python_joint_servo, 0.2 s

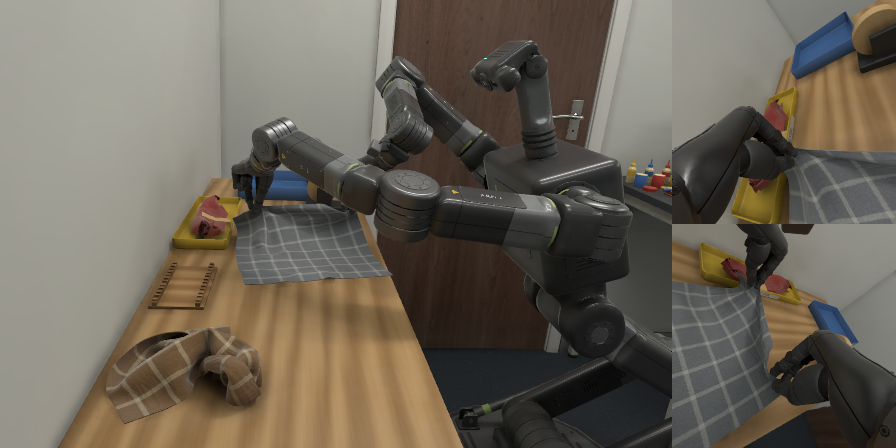R joints 148 22 -108 120 -91 100 -49, 476 -111 883, 8 -6 -99, 75 -65 10, 0, tips 16 39 125, 27 52 126, 6 50 126, -10 43 56, -22 42 51. L joints 112 2 -77 49 102 -57 -23, 686 -126 882, 8 -19 -98, -39 90 -20, 0, tips 13 -38 125, 24 -46 124, 5 -50 126, -10 -42 56, -22 -42 51. Torso joints 102. Base. Camera 628 1044 1231, -10 -94 -32, -99 9 6
right.servo_j([2.577, 0.376, -1.885, 2.102, -1.584, 1.743, -0.857])
right.gripper.move(0.000)
right.move_thumb(0.016, 0.039, 0.125)
right.move_index(0.027, 0.052, 0.126)
right.move_middle(0.006, 0.050, 0.126)
right.move_ring(-0.010, 0.043, 0.056)
right.move_little(-0.022, 0.042, 0.051)
left.servo_j([1.955, 0.041, -1.339, 0.860, 1.780, -0.993, -0.398])
left.gripper.move(0.000)
left.move_thumb(0.013, -0.038, 0.125)
left.move_index(0.024, -0.046, 0.124)
left.move_middle(0.005, -0.050, 0.126)
left.move_ring(-0.010, -0.042, 0.056)
left.move_little(-0.022, -0.042, 0.051)
torso.move(0.102)
base.move(0.000, 0.000, 0.000)

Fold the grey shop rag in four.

right.servo_j([2.576, 0.366, -1.881, 2.099, -1.580, 1.743, -0.858])
right.move_thumb(0.017, 0.058, 0.118)
right.move_index(0.021, 0.039, 0.121)
right.move_middle(0.005, 0.040, 0.120)
right.move_little(-0.022, 0.042, 0.050)
left.servo_j([1.954, 0.053, -1.338, 0.870, 1.779, -0.989, -0.395])
left.move_thumb(0.017, -0.060, 0.117)
left.move_index(0.021, -0.039, 0.122)
left.move_middle(0.005, -0.040, 0.121)
left.move_ring(-0.011, -0.043, 0.056)
left.move_little(-0.021, -0.041, 0.051)
base.move(0.000, -0.010, -0.001)
